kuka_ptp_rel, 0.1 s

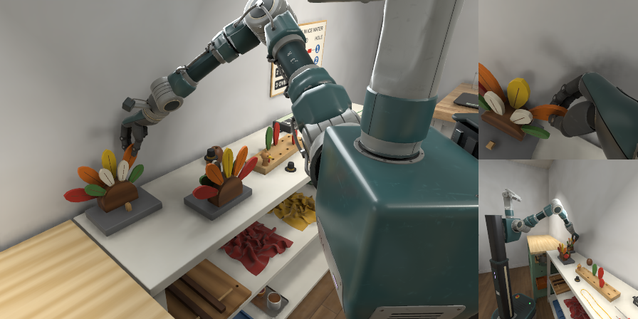R joints -23 126 -15 95 77 -18 83, 538 -522 165, 19 12 -98, 76 -65 7, 4, tips 16 37 124, 24 57 125, 6 55 125, -11 43 56, -22 42 51. Torso joints 712. Base. Camera 244 363 619, -2 -88 -48, -100 2 0

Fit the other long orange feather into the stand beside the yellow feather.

PTP_REL {A1 -0.39, A2 -0.32, A3 0.47, A4 0.01, A5 -1.05, A6 -0.24, A7 0.85}
GRIP(0.0)
